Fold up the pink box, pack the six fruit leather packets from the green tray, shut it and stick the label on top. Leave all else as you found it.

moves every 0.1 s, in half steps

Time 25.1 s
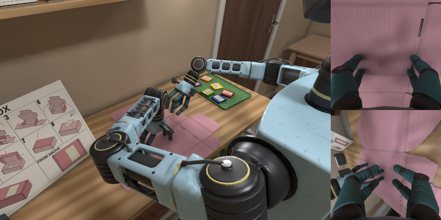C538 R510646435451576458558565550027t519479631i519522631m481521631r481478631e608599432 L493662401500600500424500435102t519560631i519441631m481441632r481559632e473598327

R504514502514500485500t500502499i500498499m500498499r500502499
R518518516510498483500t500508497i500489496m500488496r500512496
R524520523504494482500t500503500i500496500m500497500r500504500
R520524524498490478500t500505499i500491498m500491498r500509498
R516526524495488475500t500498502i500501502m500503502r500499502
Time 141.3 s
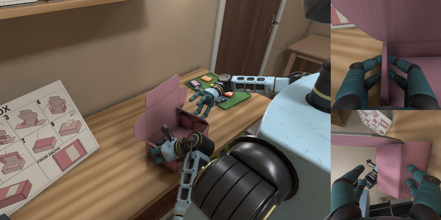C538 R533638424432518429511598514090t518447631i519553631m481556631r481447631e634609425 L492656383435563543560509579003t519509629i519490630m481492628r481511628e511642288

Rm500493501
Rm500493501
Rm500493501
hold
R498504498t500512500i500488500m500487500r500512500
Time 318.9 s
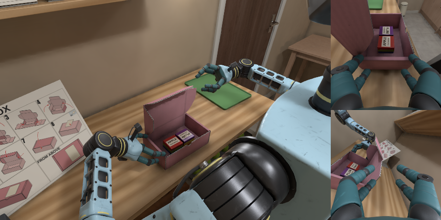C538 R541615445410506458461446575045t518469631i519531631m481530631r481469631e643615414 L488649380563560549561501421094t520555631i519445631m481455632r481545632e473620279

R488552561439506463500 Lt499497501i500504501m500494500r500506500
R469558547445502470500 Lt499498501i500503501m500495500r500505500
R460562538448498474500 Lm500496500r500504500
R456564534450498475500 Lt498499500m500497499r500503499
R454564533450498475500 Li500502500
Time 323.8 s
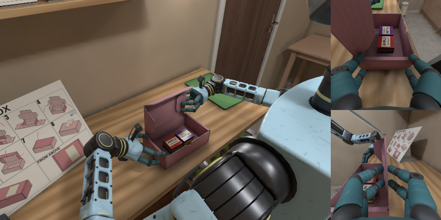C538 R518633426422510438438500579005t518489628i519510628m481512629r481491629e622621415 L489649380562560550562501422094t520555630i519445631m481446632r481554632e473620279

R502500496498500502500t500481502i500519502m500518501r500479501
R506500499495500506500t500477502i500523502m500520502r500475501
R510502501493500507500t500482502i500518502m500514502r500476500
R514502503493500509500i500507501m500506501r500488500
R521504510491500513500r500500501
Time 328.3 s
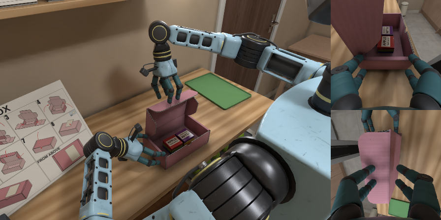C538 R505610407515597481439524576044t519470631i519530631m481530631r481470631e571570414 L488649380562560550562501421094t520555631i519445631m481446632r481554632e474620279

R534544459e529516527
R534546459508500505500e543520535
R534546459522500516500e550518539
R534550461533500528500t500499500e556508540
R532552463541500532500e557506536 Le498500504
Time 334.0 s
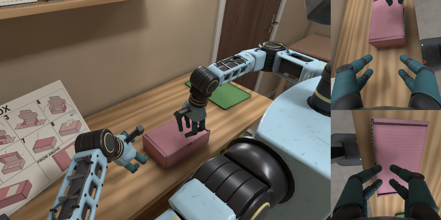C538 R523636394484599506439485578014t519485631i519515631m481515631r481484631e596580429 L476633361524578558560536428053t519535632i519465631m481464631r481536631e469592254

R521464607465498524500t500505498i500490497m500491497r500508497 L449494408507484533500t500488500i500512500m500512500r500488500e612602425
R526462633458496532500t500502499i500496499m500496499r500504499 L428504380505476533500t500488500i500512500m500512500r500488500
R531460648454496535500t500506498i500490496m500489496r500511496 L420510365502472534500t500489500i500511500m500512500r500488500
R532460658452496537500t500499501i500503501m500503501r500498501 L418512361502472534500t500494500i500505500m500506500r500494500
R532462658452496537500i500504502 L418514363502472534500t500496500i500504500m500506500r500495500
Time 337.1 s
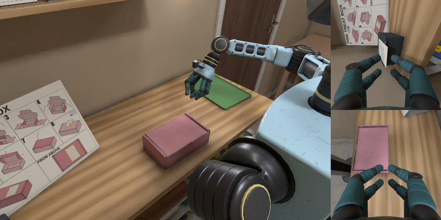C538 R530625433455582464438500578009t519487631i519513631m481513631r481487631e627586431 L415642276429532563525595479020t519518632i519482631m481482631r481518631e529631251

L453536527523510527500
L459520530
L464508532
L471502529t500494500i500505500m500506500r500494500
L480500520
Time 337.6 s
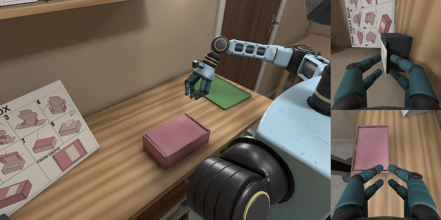C538 R530625433455582464438500578009t519487631i519513631m481513631r481487631e628586431 L405647283430517569513599488015t519515632i519484631m481485631r481516631e520636259

Lt500494500i500505500m500506500r500494500
Lt500494500i500505500m500506500r500494500
Lt500494500i500505500m500506500r500494500
Lt500494500i500505500m500506500r500494500
Li500505500m500505500r500494500
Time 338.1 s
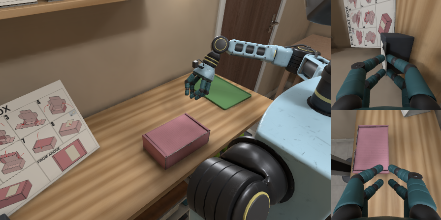C538 R530625433455582464438500578009t519487631i519513631m481513631r481487631e628586431 L404647284429517569513598488000t519507632i519490631m481492632r481508632e518636259

L504492498i500505500m500501500
L506484497t500495498i500506498m500507497r500494497
L509478495t500489494i500514493m500516491r500485492
L511474491t500484491i500521487m500525485r500478486
L518472484t500484491i500522486m500525485r500478486
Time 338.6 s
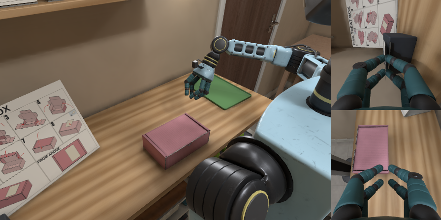C538 R529625433455582464438500578009t519487631i519513631m481513631r481487631e628586431 L405644283429518569513598488000t519504631i519493631m481494631r481505631e519636258

L520472480
L524470478t500486492
L527468475
L536466468
L542464460
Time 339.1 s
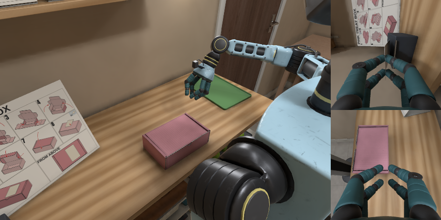C538 R529625433455582464438500578009t519487631i519513631m481513631r481487631e628586431 L410638279429518568513598488000t519504630i519493631m481494631r481505631e524635255

L549464453
L551464451
L538474464
hold
L509494493
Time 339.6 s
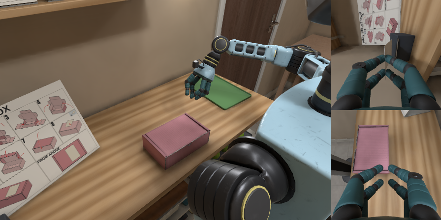C538 R530625433455582464438500578009t519487631i519513631m481513631r481487631e628586431 L418632271429518569513598488000t519504630i519493631m481494631r481505631e530633253

hold
hold
hold
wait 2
L500498498
hold
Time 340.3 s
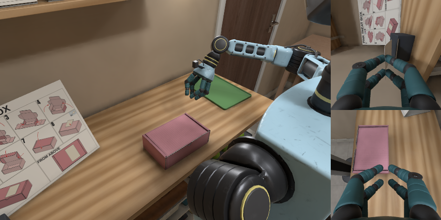C538 R530625433455582464438500578009t519487631i519513631m481513631r481487631e628586431 L418632270429518569513598488000t519504630i519493631m481494631r481505631e530633253

hold
L502498498
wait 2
B496500500
B483499500
B468499500
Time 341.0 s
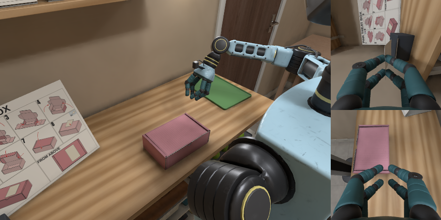C538 R530625432456582464438500578009t519487631i519513631m481513631r481487631e630586429 L419632269430518569513598488000t519504630i519493631m481494631r481505631e532633250

B456499501
B452498501
B457498500
B470499500
Lt500487493i500522487m500524485 B487500500
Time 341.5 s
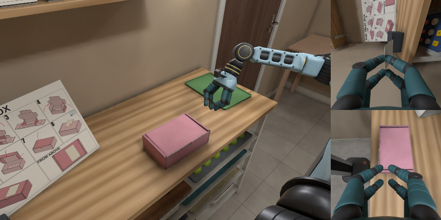C538 R547624413455582465437499578009t519487631i519513631m481513631r481487631e643586413 L436631250429517569512599489000t519504630i519493631m481494631r481505631e546633234

hold
hold
hold
hold
hold
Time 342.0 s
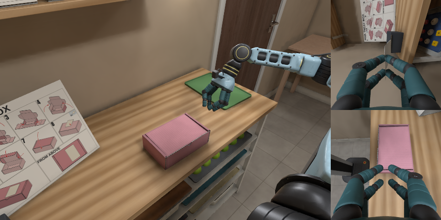C538 R545625414455582464437500578009t519487631i519513631m481513631r481487631e644586412 L434632252429518569513598488000t519504630i519493631m481494631r481505631e546633233

hold
hold
hold
hold
hold
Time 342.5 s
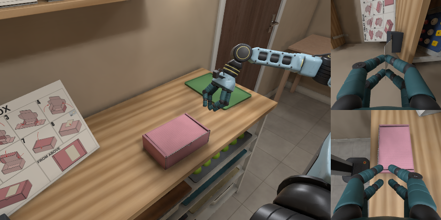C538 R545625414455582464437500578009t519487631i519513631m481513631r481487631e644586412 L434632251429518569513598488000t519504630i519493631m481494631r481505631e546633233

hold
hold
hold
Le509476469
Le518450440
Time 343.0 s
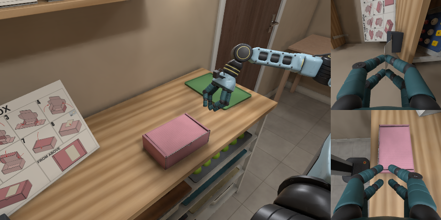C538 R546625414455582464437500578009t519487631i519513631m481513631r481487631e644586412 L435632251429518569513598488000t519504630i519493631m481494631r481505631e547632232

Le521428420
Le515418417
Le508414424
L502500498e501414432
L502500500e494418443
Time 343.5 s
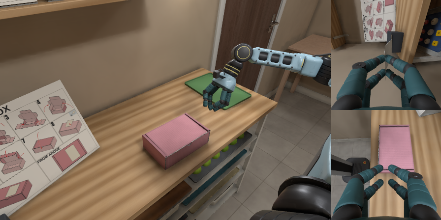C538 R546625414455582464437500578009t519487631i519513631m481513631r481487631e644586412 L435631251429517569513598488000t519504630i519493631m481495631r481505631e549616216

L507494531498504498500e492440461
L512484578494510495500e490470481
L517476620491516493500e485494494
L519470641489518493500e474506501
L519468647487518493500e462508502
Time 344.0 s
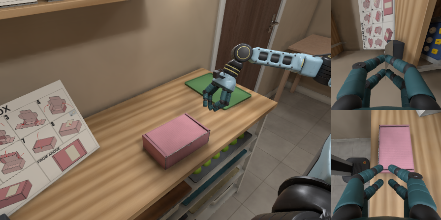C538 R546625414455582464437500578009t519487631i519513631m481513631r481487631e644586412 L437629267435523572515597483000t519504630i519493631m481495631r481505631e547609212

L519468647487520493500e447512504
L519468647489520491500e433506503
L519468645489518491500e414484497
L519468645489518491500
L521470645487518493500t500488494i500523486r500478486
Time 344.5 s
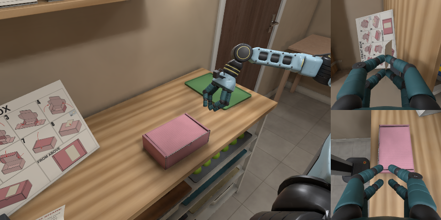C538 R546625414455582464437500578009t519487631i519513631m481513631r481487631e644585412 L440624295445532577518595473000t519504630i519493631m481494631r481505631e532608211

L528474640487520493500
L536478635489520493500
L549484626
L564492619498504498500
L579500611502496502500
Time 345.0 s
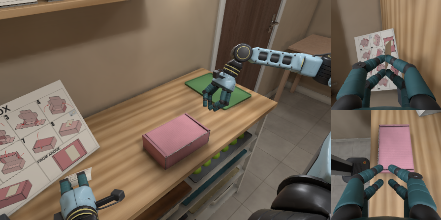C538 R545625414455582464438500578009t519487631i519513631m481513631r481487631e644585412 L447620324457541580519591464000t519504630i519493630m481495631r481505631e511604216

L589504606506492505500
L598506601514498505500
L605510595520508504500
L607516592525506509500
L609520590531496515500
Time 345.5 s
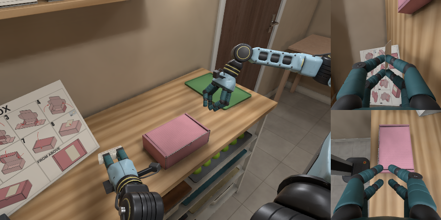C538 R546625414455582464437500578009t519487631i519513631m481513631r481487631e644585412 L467622347455532583516595472000t519504631i519493630m481495631r481505631e512620228

L613518594519484514500
L614514599500478504500
L616510601490480497500
L613510596494484497500e595552633
L611510594502488500500e593530608
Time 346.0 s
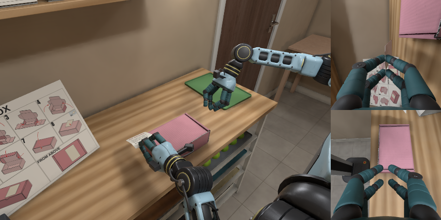C538 R546625414455582464437500578009t519487631i519513631m481513631r481487631e644585412 L490626367443527578515596478000t519504631i519493630m481495631r481505631e537642255

L609512590506490505500
L609512590508492505500
L609514592509492507500e576494578
L611514592509492507500e536494578
L600514583509494507500e500496574
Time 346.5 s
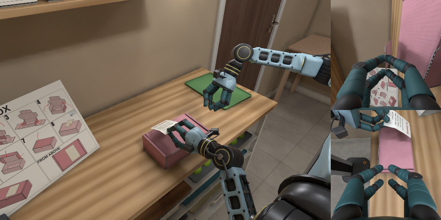C538 R546625414455582464437500578009t519487631i519513631m481513631r481487631e644586412 L512629386436521574513598484000t519504631i519493630m481495631r481505631e554643273

L569508555506496505500e486498553
L533504526
hold
hold
hold
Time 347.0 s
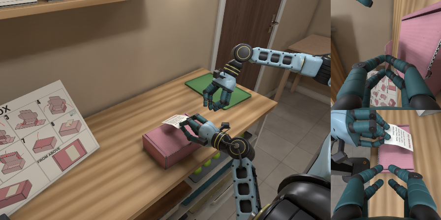C538 R546625414455582464437500578009t519487631i519513631m481513631r481487631e644585412 L521630393434518573512598486000t519504631i519493630m481495631r481505631e552643280

hold
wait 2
L498500496
L496500496
hold
L498498496
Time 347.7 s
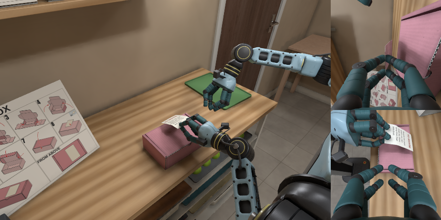C538 R546625414455582464437500578009t519487631i519513631m481513631r481487631e644585412 L520630393435518573512598486000t519504631i519493630m481495631r481505631e552643279

hold
hold
hold
Le463504506
Le416506515
Le377502525
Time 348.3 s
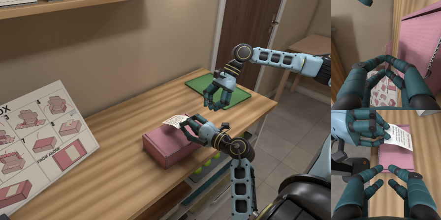C538 R546625414455582464437500578009t519487631i519513631m481513631r481487631e644586412 L521630393435518573512598486000t519504631i519493630m481495631r481505631e547644280

L498500498e362490534
Le361476540
Le366462546
Le374450551
Le381438556
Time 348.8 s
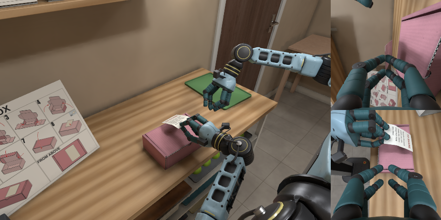C538 R546625414455582464438500578009t519487631i519513631m481513631r481487631e644586412 L521630393435517574511598487000t519504631i519493630m481495631r481505631e520639288

Le408442549
L494500497
hold
hold
L500498496
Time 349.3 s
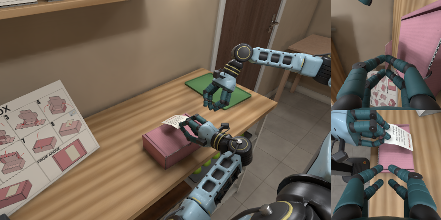C538 R546625414455582464437500578009t519487631i519513631m481513631r481487631e644585412 L520630393434518573512598486000t519504631i519493630m481495631r481505631e508632294

hold
hold
R475504491502500498500 L506510501
R449508485 L512520503502498500500
R430512479502500496500 L514530503
R424514476504502496500 L512534503
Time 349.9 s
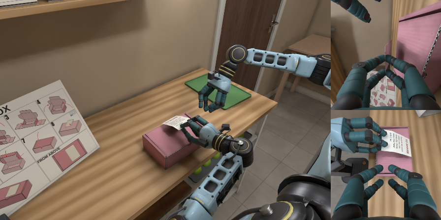C538 R540626413456583465437500578009t519487631i519513631m481513631r481487631e638586413 L522633394434518573512598487000t519504631i519493630m481495631r481505631e510632295

R424514476504502496500 L508532501496500496500e506502503
R424514476504502496500 L506530499489500491500
R424514478504502496500 L502522496480500482500
R424514478504502496500 L503518494472500477500
R422514478504502496500 L503514494467500472500
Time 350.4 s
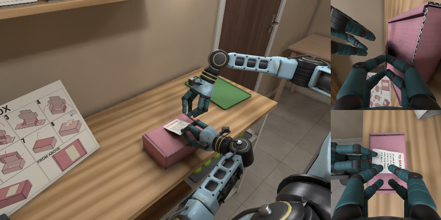C538 R524629409459585467438501578009t519487631i519513631m481513631r481487631e622587412 L523639394435529571519596478000t519504631i519493630m481495631r481505631e512633295

R424516478 L500512496465500472500
R432520479504500498500 L500510498465500472500
R446528482504500498500 L500508498467502472500e505492525
R465538488e459506484 L502506498476502481500
R483546492
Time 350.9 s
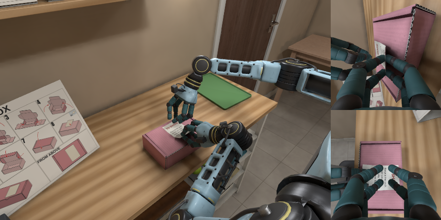C538 R511635405461586468438501578009t519487631i519513631m481513631r481487631e608588407 L523643393444556561536583456000t519504631i519493630m481495631r481505631e514633299

R494542495502502500500 L502500498496500496500
R500536498
R502528498
R500524498 Lt500489495i500524485m500525485r500478487
R500522498
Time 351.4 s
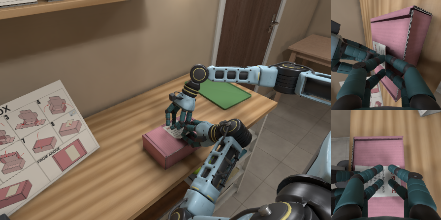C538 R510642405461587469438500579009t519487631i519513631m481513631r481487631e607591406 L523643393445559560538581455000t519504631i519493630m481495631r481505631e514633299

R500522498
hold
L500498498500500500500
R502520498r500500501
Rm500502502
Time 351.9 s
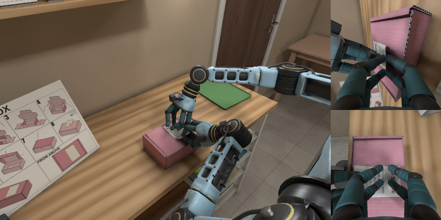C538 R510642405460587470438499579009t519487631i519513631m481512630r481487630e606591406 L523643393445559559537581455000t519505631i519494630m481495631r481505631e514632299

hold
Rr500500502
hold
Rm500502502
Rm500502502r500500502 L500496498t500493497i500512494m500513493r500489494
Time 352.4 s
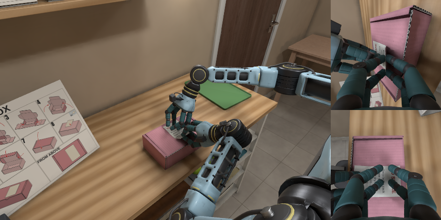C538 R510642405460587470438499579009t519487631i519513631m481513630r481487631e606591406 L523643393445559559537581455000t519505631i519494630m481495631r481505631e514632299

L500494498t500499500i500499500m500499500r500499500
Rm500502502 L500492498t500502500i500498500m500498500r500502500
Rm500502502 L500492498t500504500i500496500m500496500r500504500
L500492498t500510499i500491500m500492500r500509500
L500492498t500509499i500494500r500509499
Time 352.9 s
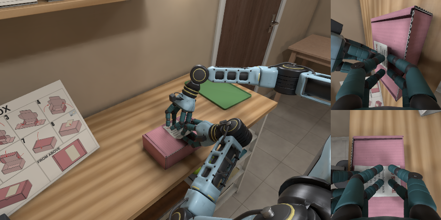C538 R510642405460587470438500579009t519487631i519513631m481512631r481487631e606591406 L523642393445559559537581455006t519511632i519489631m481490631r481511632e514632300

Rr500499501 Lt500507498r500508499
Rm500503502 L502494496
Li500499501
Lt500497499i500502500m500506498r500495498
Rm500504502 L505496494t500490497i500510496m500514494r500485495
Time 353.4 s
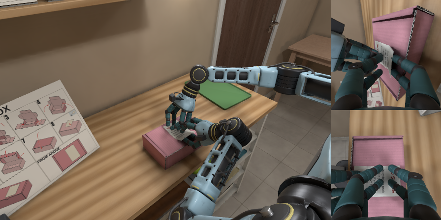C538 R510642405461587470438500579009t519487631i519513631m481512631r481487631e606591406 L523642394445558559537581455016t519519631i519487630m481485631r481519631e514632300

L507496491t500485495i500518491m500521490r500477491
L509496487t500486495i500518491m500519491r500478490
Rm500505502 L512494483t500492497i500509496m500509496r500486493
L514492483t500496499i500502500m500504499r500491496
L514494483t500499500i500499501m500501500r500495498
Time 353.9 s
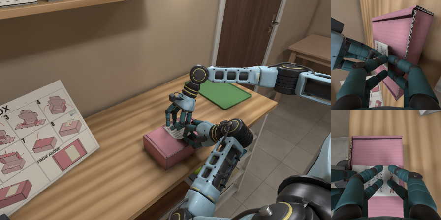C538 R510642405461587469439500579009t519487631i519513631m481510631r481487631e607591406 L523642392445559559537581455000t519510629i519497626m481498627r481510629e514633299

Rm500507502r500500501 L514494485t500501501i500497502m500498501r500497499
Rm500508503 L514494485t500501501i500496502m500497502r500499500
Rm500509503 L514494483t500501500i500495502m500495502r500499499
Rm500510503 L514494483i500495502m500495502r500499499
L518494480t500500499r500499498
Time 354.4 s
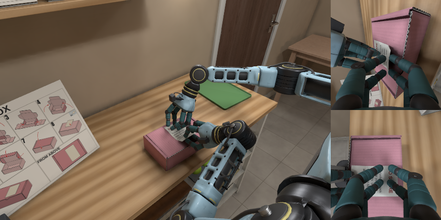C538 R510642405461587469439500579009t519487631i519513631m481510630r481487631e606591406 L525642391445558560537581455005t519514631i519493629m481494629r481513631e514633298

Rm500511504 L521494476i500497501m500497501r500499499
Rm500512504 L525496468t499498499i500499501m500499501
L530496463t499500500i500495501m500493501r500503501
Rm500512504 L526500463t500501500i500495501
Rm500512504 L526500461
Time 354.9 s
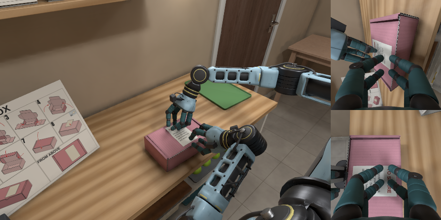C538 R510642405460587470439499579009t519487631i519513631m481511630r481488631e606591406 L531641384445558560537581455011t518515631i519487631m481487631r481514631e515635296

L511492453496500498500t500511500i500487500m500487500r500512500
Rm500513504r500498502 L486482444493502493500t500518500i500481500m500481500r500518500e475500467
L461472436491504489500r500516500
Rr500497502 L443464430489504487500
L435460427485502486500m500496500
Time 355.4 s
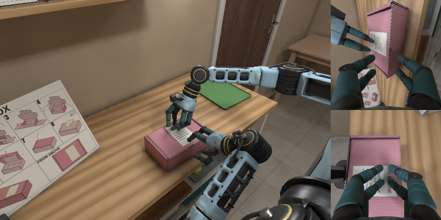C538 R510642405461587470439500579009t519487631i519513631m481512630r481489631e606591406 L528637372449563559540577451047t519532631i519468631m481468631r481531631e511635288

Rm500514505r500496502 L433460427481500488500
L442460438479498490500e499506474
Rr500495502 L456462455481496492500e587542491
L463468466477494492500e714568511
Rm500515505 L460480462473490493500e756552529
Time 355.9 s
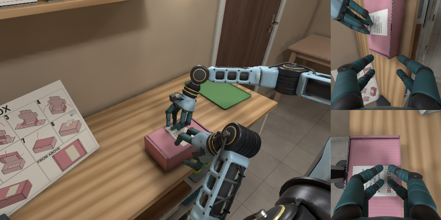C538 R510642405461587470439500579009t519487631i519513631m481511630r481488631e606591406 L518628360455574551546567442050t519533631i519467631m481467631r481533631e520640283

R498522500m500516505r500495501 L462494460473488493500e708520534
Le614498524
Rm500517505 L486504484
L492502495494496501500
Rm500518505r500495502
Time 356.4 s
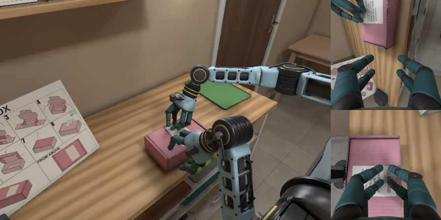C538 R510642405460587470439499579009t519487631i519513631m481511630r481487631e606591406 L514627355456581539551559437050t519533631i519467631m481467631r481533631e546643287

Rm500519505
hold
Rm500520505
hold
Rm500521505r500494502 L496502504
L495504506
L495504506
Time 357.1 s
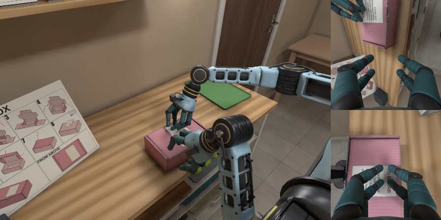C538 R510642405460587470439499579009t519487631i519513631m481511630r481488631e606591406 L513627355455581538551558436050t519533631i519467631m481467631r481533631e546642288

Rm500522505
hold
Rm500523505
hold
Rm500524506
R498514500r500493503
R498502500t500499500i500501500m500525506r500492503
R498490500500500498500t500494500i500506500m500532504r500486502
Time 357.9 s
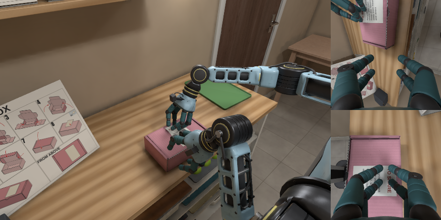C538 R510642405461587470439499579011t519486631i519513631m481516632r481483633e606591406 L513627355455581538551558436050t519533631i519467631m481467631r481533631e546642288

R500482502503500494500i500506500m500531502r500487500
R504486500517500476500i500505500m500524500r500498499
R510492497535500453500m500497498r500504498
R517502494546502441500m500482498
R516510498549504439500m500480498r500504499
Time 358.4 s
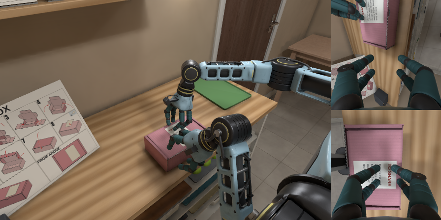C538 R512641405484598487439501579022t519481631i519519631m481529633r481479631e599585404 L513627356455581538551558436050t519533631i519467631m481467631r481533631e546642288

R512514499539504454500m500486498
R508518501523502472500
R504520500e476498479
R504524500e489502491 Le502500498
R504520498
